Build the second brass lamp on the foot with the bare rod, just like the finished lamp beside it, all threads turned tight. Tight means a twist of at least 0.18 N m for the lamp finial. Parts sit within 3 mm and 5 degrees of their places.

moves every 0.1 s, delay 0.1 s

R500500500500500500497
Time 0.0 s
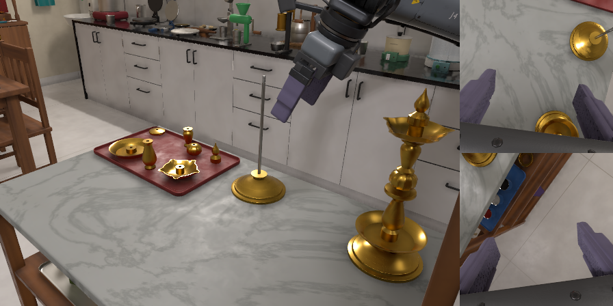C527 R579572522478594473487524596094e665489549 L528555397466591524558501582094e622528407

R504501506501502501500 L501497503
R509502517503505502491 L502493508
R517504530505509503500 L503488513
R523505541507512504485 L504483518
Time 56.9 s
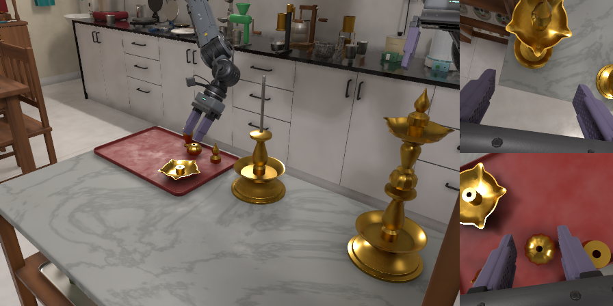C527 R473617508452581466442500582051e472518593 L595544419476591466419501559094e655547486

hold
hold
hold
R500508500
R501516500
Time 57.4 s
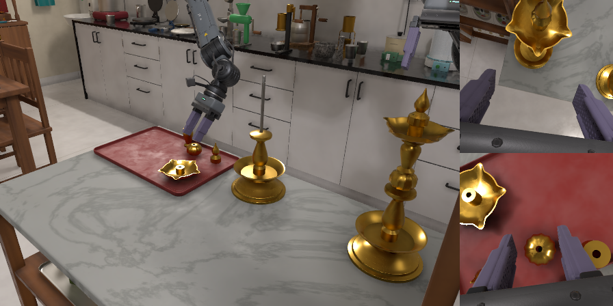C527 R473619508452581467443500582051e472519593 L595544419476591466419500559094e655547486

R502521500
R501522500
R500517500
R500511500
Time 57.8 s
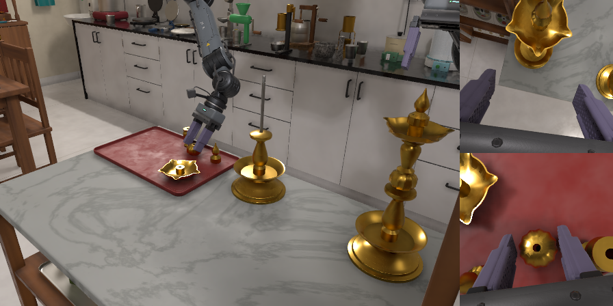C527 R473627508452581467443500582051e474522590 L595544419476591466419501559094e655547486

hold
R500501500
hold
R500500500500500500460
R500500500500500500460
R500500500500500500460
hold
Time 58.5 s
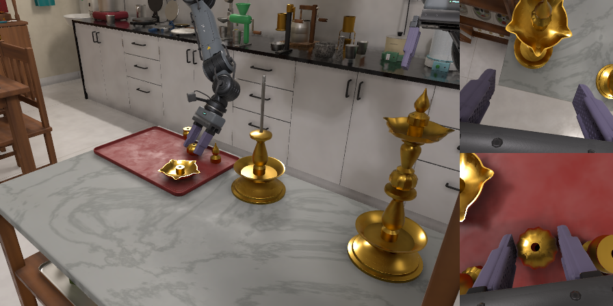C527 R473629508452581467443500582051e475523589 L595544419476591466419501559094e655547486

hold
R500500500500500500460
R500500500500500500490
R500500500500500500490
R500500500500500500490
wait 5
R501486498e493492502
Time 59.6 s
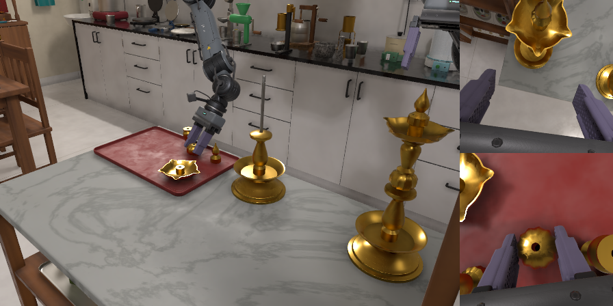C527 R473629508452581467443500582044e475523589 L595544419476591466419501559094e655547486

R504471496500498500500
R510460487500494500500
R518456480500491500500
R523455475499489500500
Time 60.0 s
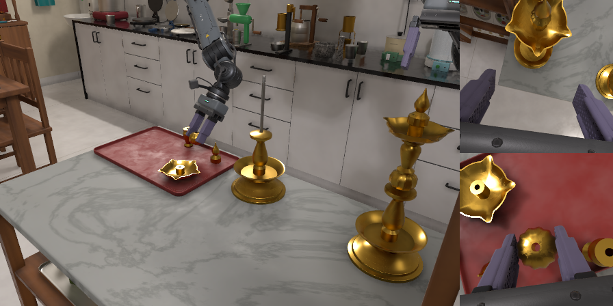C527 R476616505454581464438500578044e471519591 L595544419476591466419500559094e655547485

R524456473499488500500
R523457473500488500500
R524457473500489500500
R525457474500489500500
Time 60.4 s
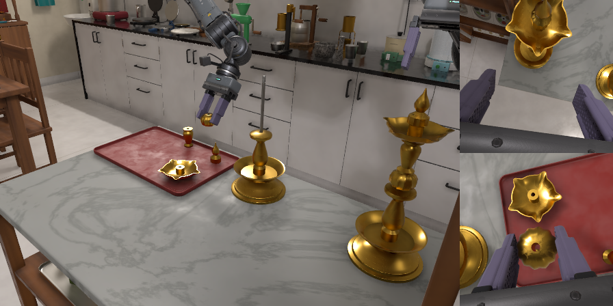C527 R487597493462581456425500566044e469515589 L595544419476591466419500559094e655547485

R525457474500488500500
R524456474500488500500
R524457474500488500500
R525457474500488500500
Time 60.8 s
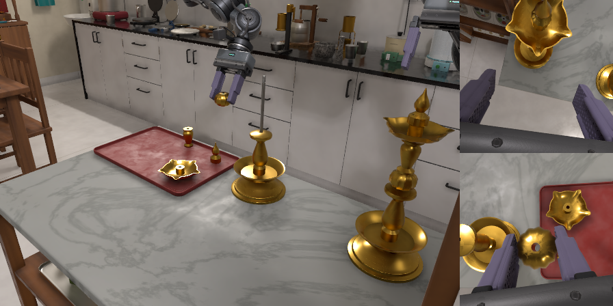C527 R499576481472581449413500549044e472518579 L595544419476591466419501559094e655547485

R525457474500489500500
R525457473500489500500e503485457
R526458473500488500500e496466454
R526462472500487500500e493456456
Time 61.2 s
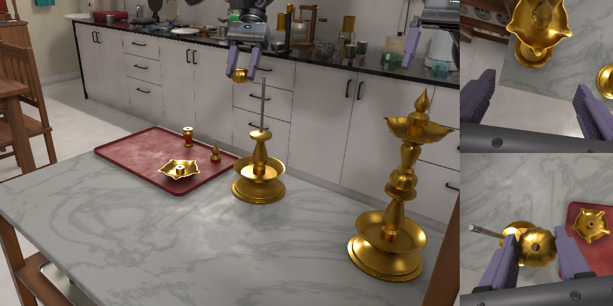C527 R510557469481581444405500532044e473511561 L595544419476591466419501559094e655547486

R527470473500487500500e495455462
R523487477500489500500e499469475
R517504483500491500500e504490488
R510508491e503501496
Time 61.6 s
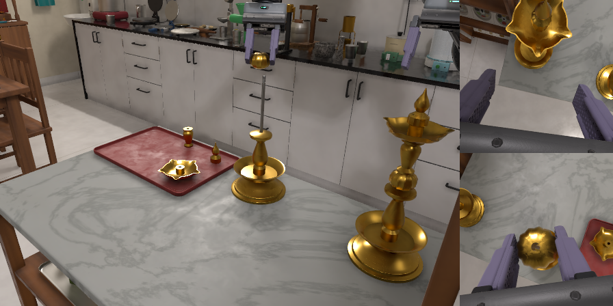C527 R520551459490581442401500516044e472498550 L595544419476591466419501559094e655547485

hold
hold
hold
R500503500
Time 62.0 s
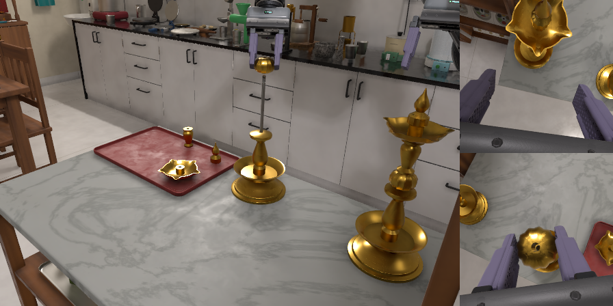C527 R521552458491581442401500515044e473498549 L595544419476591466419501559094e655547485

R500506500
R500509500
R500512500
R500524500
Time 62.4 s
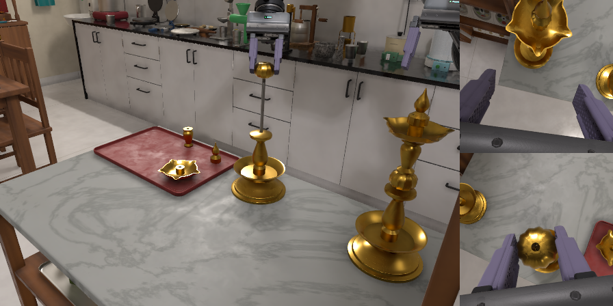C527 R521556458491581442401500515044e473501551 L595544419476591466419501559094e655547485

R500536501
R500543501
R499545500
R500544500
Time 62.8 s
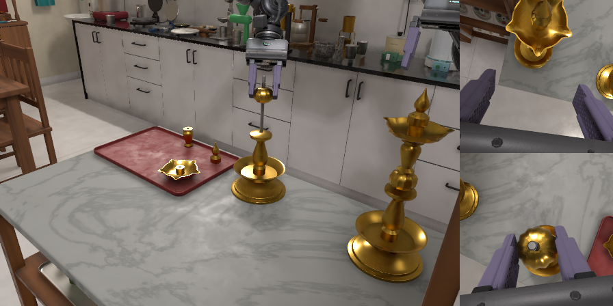C527 R521572458491581442401500515044e474506554 L595544419476591466419501559094e655547485

R500540501
R500529501
R500518500500499500513
R500508500
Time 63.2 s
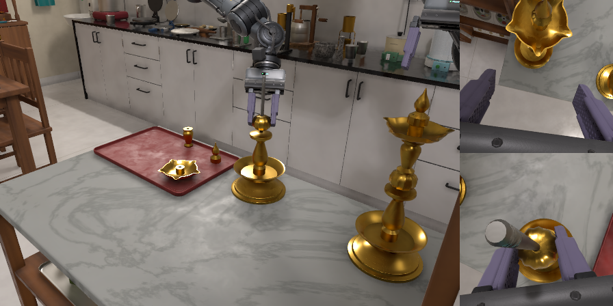C527 R521588458491581442401500515044e477512556 L595544419476591466419501559094e655547485

R500502500
hold
hold
hold
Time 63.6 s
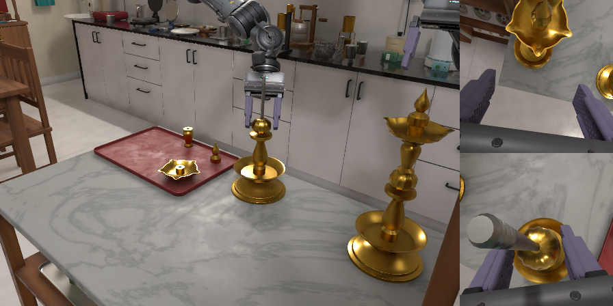C527 R521589458491581442401500514057e477512556 L595544419476591466419501559094e655547486

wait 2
R501491510
R501482522500501500500
R494483533500503500500
R485490540500504500497
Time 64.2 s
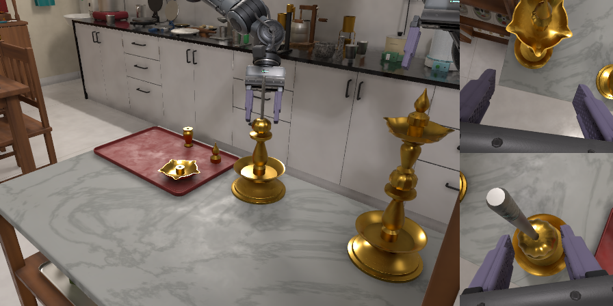C527 R521584465491581442401500515057e472511562 L595544419476591466419500559094e655547486

R475503540501506500500
R468515537501508499500
R466520534501508499500
R464521534501508500496
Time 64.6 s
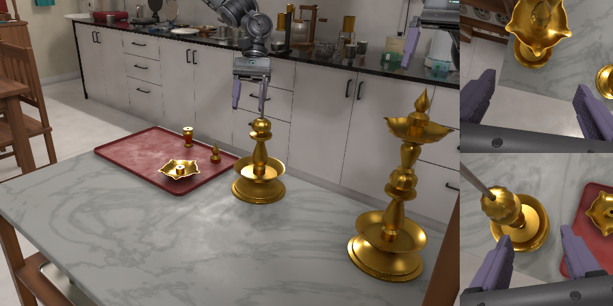C527 R509586482486582444403500525054e466508579 L595544419476591466419500559094e655547486

R464521535500509500500
R465521535500509500500
R465520535501508500500
R465520534501508500497
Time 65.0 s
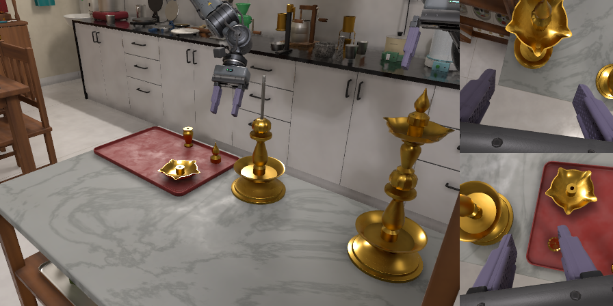C527 R494596498479582447407500538051e464506595 L595544419476591466419500559094e655547486

R465520534501509500500
R465521535501509499500e499492523
R465520535500508499500
R466519533500508500500
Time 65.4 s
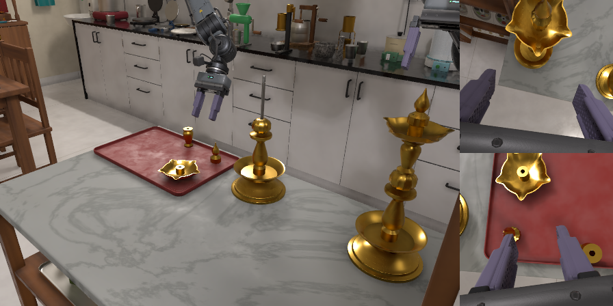C527 R478605513473583452413501550048e464503606 L595544419476591466419500559094e655547486

R474516527501506500500
R481511519501504500497
R490505509500503500497
R497502503
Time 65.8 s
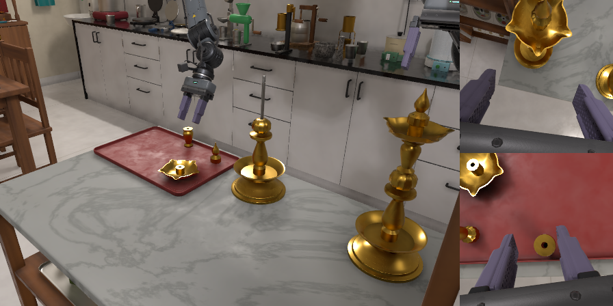C527 R468611524469584455418500557048e465502611 L595544419476591466419500559094e655547486

R500500500500500500497
hold
R500500500
hold
hold
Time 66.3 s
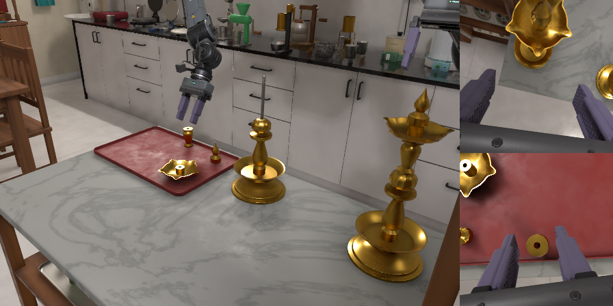C527 R468611524469584455418500557045e465502611 L595544419476591466419501559094e655547486

hold
R500508499
R501517497
R501522498
R500523499
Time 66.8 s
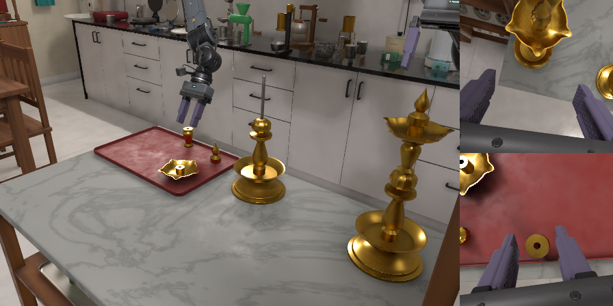C527 R468616523469584455418501557045e466506608 L595544419476591466419501559094e655547486

R500519501
R500512500
R500506500
hold
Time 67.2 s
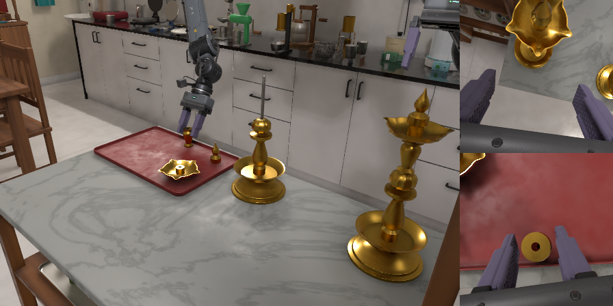C527 R468623523469584455418500557045e467509605 L595544419476591466419501559094e655547486

hold
R500500500500500501460
R500500500500500501460
R501500500500500500460
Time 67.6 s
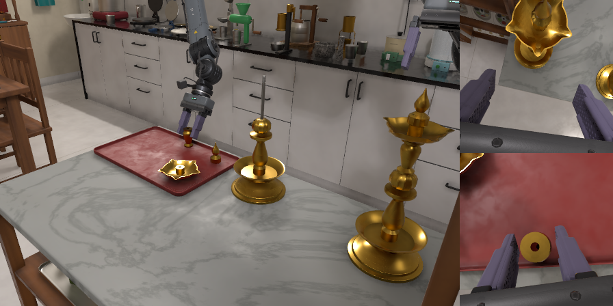C527 R468623523468583455418500557045e467510605 L595544419476591466419501559094e655547486

hold
hold
R500500500500500500467
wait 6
R501486499
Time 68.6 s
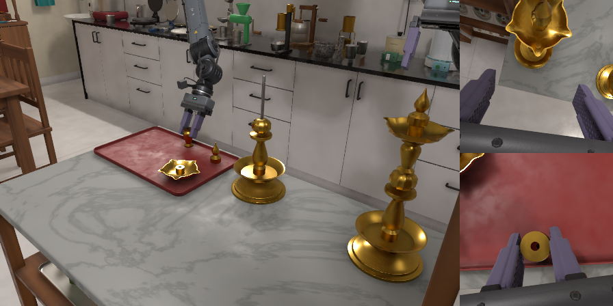C527 R468623523468584455418500557033e467510605 L595544419476591466419501559094e655547486

R503471495500499500500
R510462485500497500500e492483503
R519460476500496500500e492486495
R524460471500495500500
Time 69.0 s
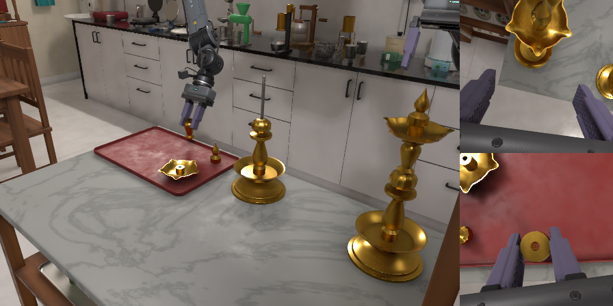C527 R471611519470584454416500555033e464503607 L595544419476591466419500559094e655547486

R525461469500494500500
R525462469500493500500
R524462469500494500500
R524462470500494500500
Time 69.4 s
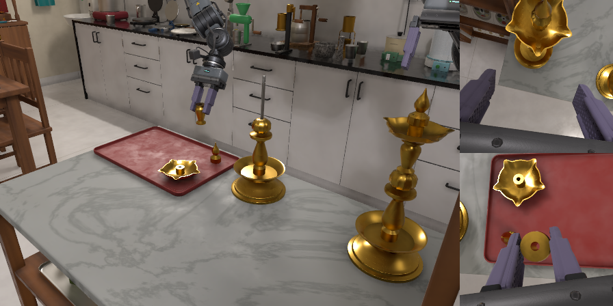C527 R482594506474584452412500547033e462501600 L595544419476591466419501559094e655547485

R525462469500494500500
R525463469500494500500e498495465
R525462469500494500500e499493461
R525462470500494500500e501493459
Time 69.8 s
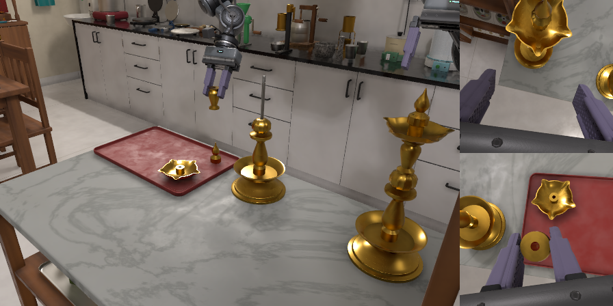C527 R492579494478584450408500539033e461500590 L595544419476591466419501559094e655547485

R525463470500494500500
R525462469500494499500
R525462469500494499500
R525462470500494500500
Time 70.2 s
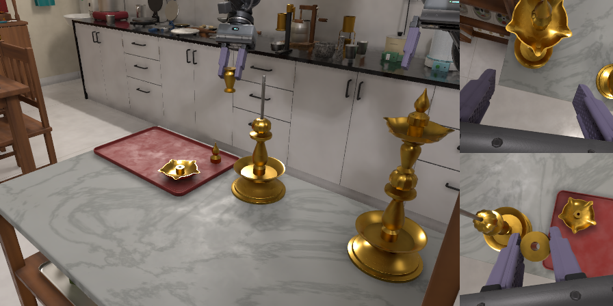C527 R504560479484584447404500529033e463495567 L595544419476591466419501559094e655547485

R526463470500494500500e510472456
R527467468500494500500e511460456
R526474468500494500500e514464461
R522491474500494500500e514484473
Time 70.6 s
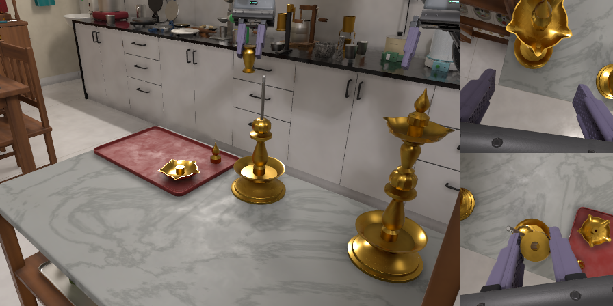C527 R514547467488584447402500522033e466484552 L595544419476591466419501559094e655547485

R516506482500495500500e510501485
R508507491
R502502498
hold
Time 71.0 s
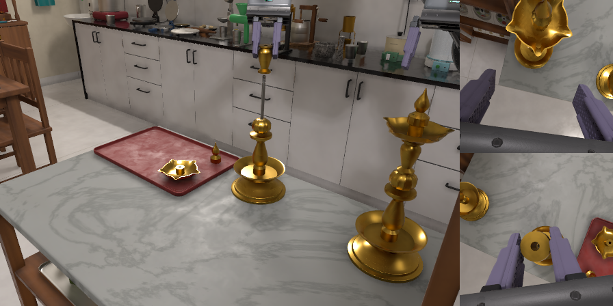C527 R521546458492584446401500515033e471481544 L595544419476591466419501559094e655547486

hold
R500503500
R499505500
R499506500
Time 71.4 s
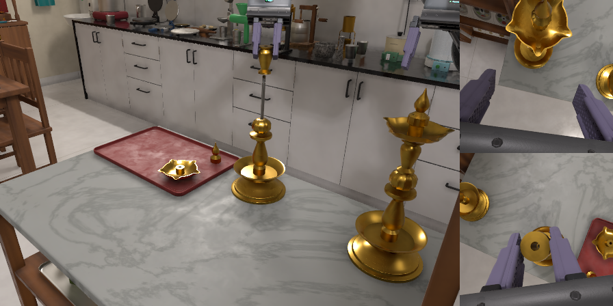C527 R521547459492584446401500515033e471481544 L595544419476591466419501559094e655547486

R500508500
R500516500
R500524500
R500533500
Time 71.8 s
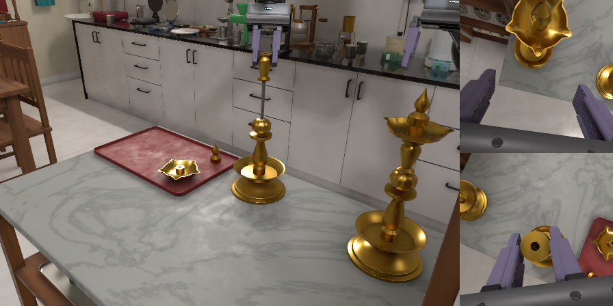C527 R521553458492584446401500515033e471486545 L595544419476591466419501559094e655547486

R500538500
R500536500
R500530500
R500522500
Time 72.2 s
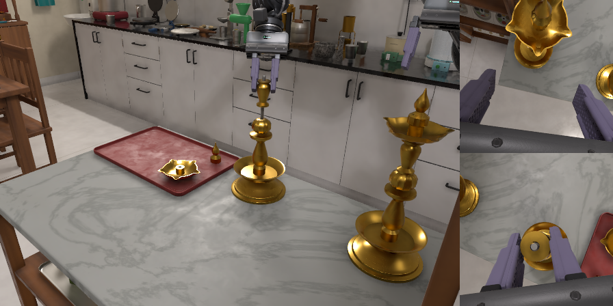C527 R521569458492584446401500515033e473495547 L595544419476591466419501559094e655547486

R500514500500499500513
R500506500
hold
hold
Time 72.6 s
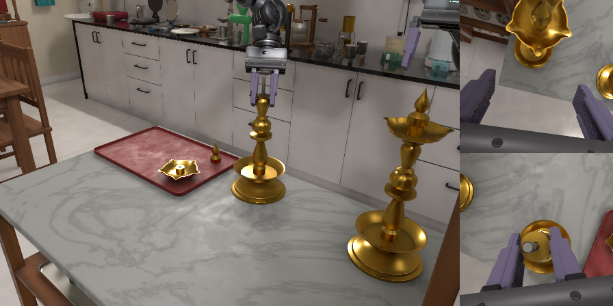C527 R521575458492584446401500514033e473496547 L595544419476591466419501559094e655547486

hold
hold
hold
hold
R501492509
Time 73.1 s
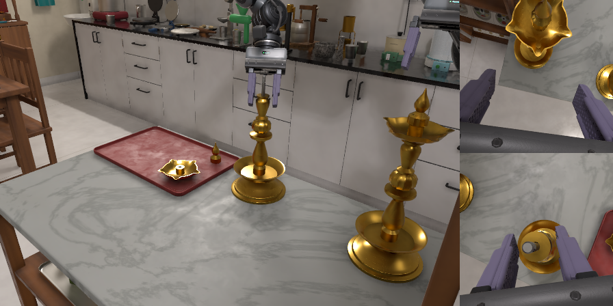C527 R521575458492584446401500514046e473496547 L595544419476591466419501559094e655547486

R500484518
R491485526499502500500
R482492530499504500496
R472508526499505500500
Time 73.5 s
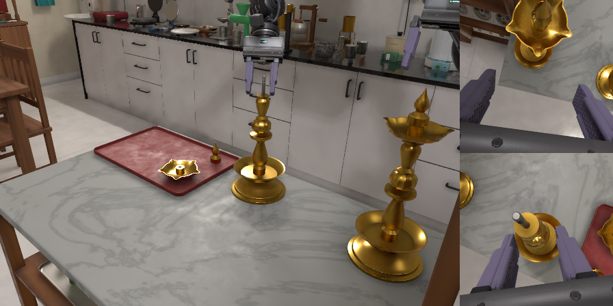C527 R519569467491583445401500516046e469494552 L595544419476591466419500559094e655547486

R465522517499506501494e488504530
R462528513499507501500e491505527
R462529512498506500500e493505527
R462531510498506500500
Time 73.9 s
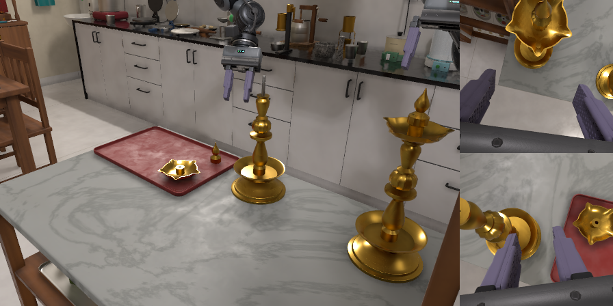C527 R503579475485582445403499526040e464495566 L595544419476591466419500559094e655547485

R463532507499506500497
R465533502499505500500
R465533499498505501500
R466535498498505501500
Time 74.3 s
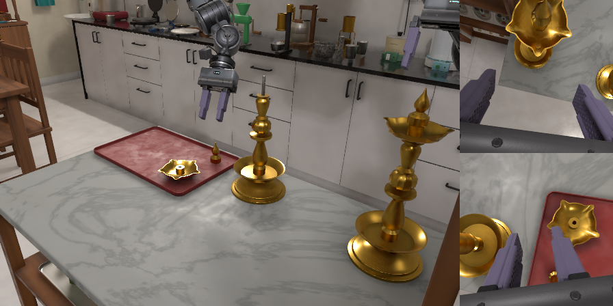C527 R485595477479581445406500535037e463500574 L595544419476591466419501559094e655547485

R467535495499504500500
R469535492499504500500
R471533490498504501500
R478527492499503500500
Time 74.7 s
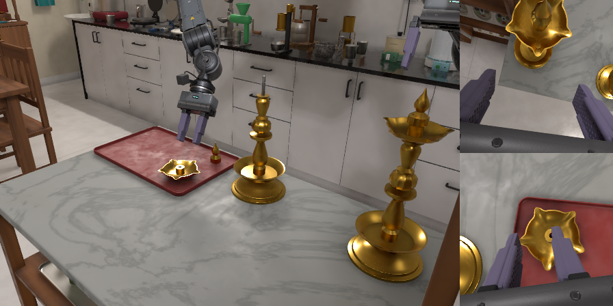C527 R473609475476580445408500540037e466505572 L595544419476591466419501559094e655547485

R485519494500502500500
R492509496
hold
hold
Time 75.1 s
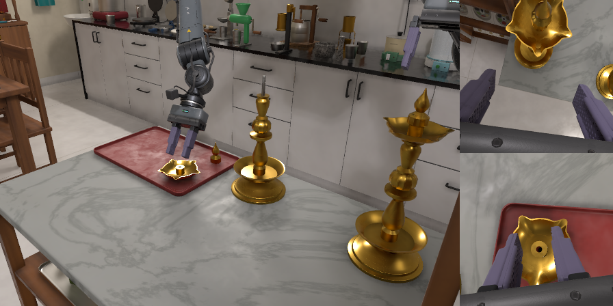C527 R467616473475580445409500542037e470510568 L595544419476591466419501559094e655547485

R500508500
R501516499
R502520500
R501520500499500500500
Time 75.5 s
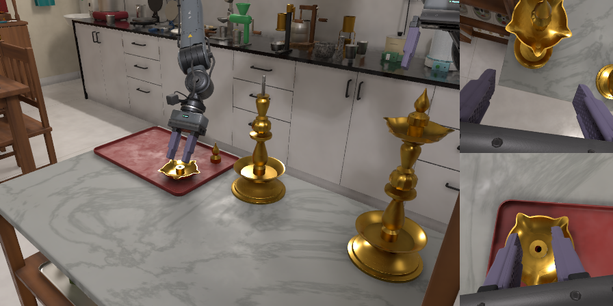C527 R467620473474580446409500542037e472512567 L595544419476591466419501559094e655547485

R500517500
R501512500
hold
R500501500
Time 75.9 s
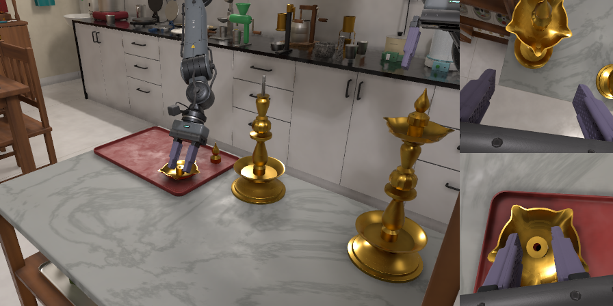C527 R467627473474579445409500542037e476517564 L595544419476591466419501559094e655547485

hold
R500500500500500500463
hold
hold
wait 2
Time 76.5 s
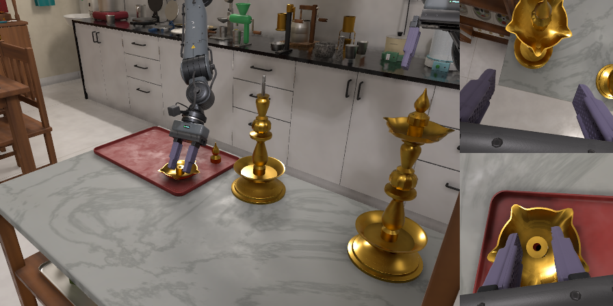C527 R467627473474579445409500542027e476517564 L595544419476591466419501559094e655547485

hold
hold
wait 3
R500486500
R500470500e483478507
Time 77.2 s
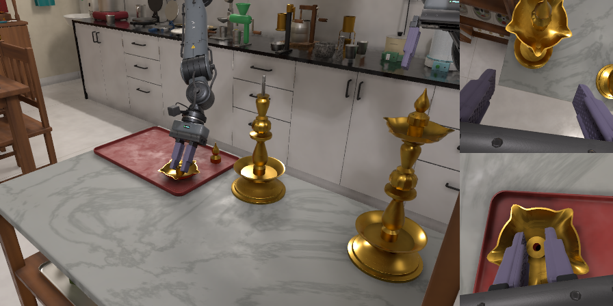C527 R467627473474580445409500542023e476517564 L595544419476591466419501559094e655547485

R498456499500499500500e479472510
R500449498e479471514
R506447498500498500500
R513447496500497500500
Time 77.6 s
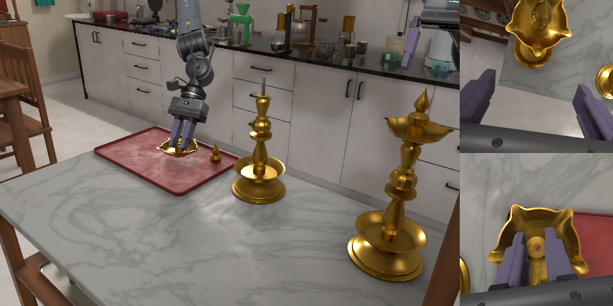C527 R469604473475580445409500540023e466503571 L595544419476591466419500559094e655547486

R520450493500496500500
R526453492500496500500
R530454491500495500500
R531455490500494500500
